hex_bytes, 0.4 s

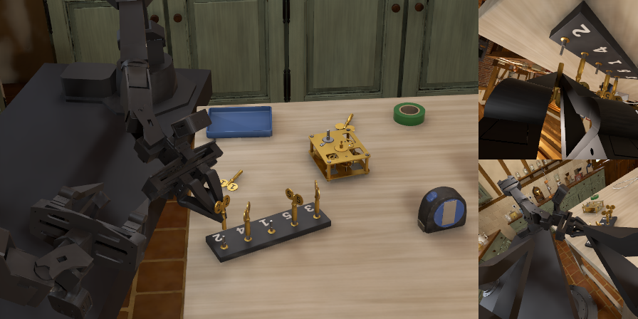R -186 613 863, 34 12 93, 92 17 -36, 66. L -61 733 986, 63 53 -57, 64 7 77, 5. Camera 804, -2 54 84, 100 4 0

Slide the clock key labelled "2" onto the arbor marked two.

80080080080080080000082B7F37FB8497D8806FFF
